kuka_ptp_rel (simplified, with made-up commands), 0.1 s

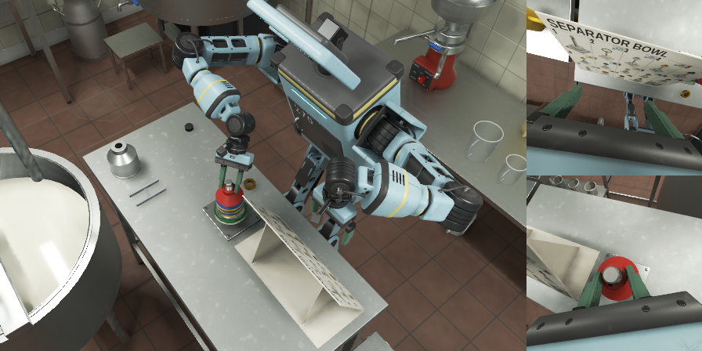R joints 124 25 -107 122 -119 61 76, 454 -5 167, 48 31 -82, 54 -84 0, 42. L joints 151 68 -105 113 114 -106 46, 380 360 333, 0 0 -100, 0 -100 0, 110. Torso joints 467. Base. Camera 933 771 1411, -38 -47 -79, -79 61 1

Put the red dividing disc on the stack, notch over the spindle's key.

R: PTP_REL {A1 -0.24, A2 -0.04, A3 -0.10, A4 -0.04, A5 -0.32, A6 -0.03, A7 0.10}
R: GRIP(30.4)
